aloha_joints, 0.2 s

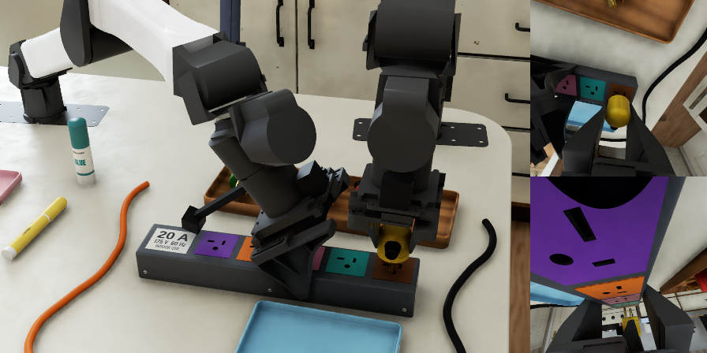R joints 48 65 33 52 69 -31, 432 169 19, 5 59 -81, -100 9 1, 60. L joints 4 26 82 64 88 -1, 435 267 77, 14 -5 -99, 10 99 -3, 33. Camera 1127 253 601, -83 -15 -54, -16 99 -3
[0.073, 0.450, 1.432, 1.121, 1.535, -0.018, 0.45, 0.833, 1.127, 0.575, 0.916, 1.204, -0.544, 0.80]

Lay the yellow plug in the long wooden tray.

[0.073, 0.267, 1.649, 0.968, 1.556, 0.033, 0.31, 0.832, 1.101, 0.629, 0.877, 1.200, -0.542, 0.66]
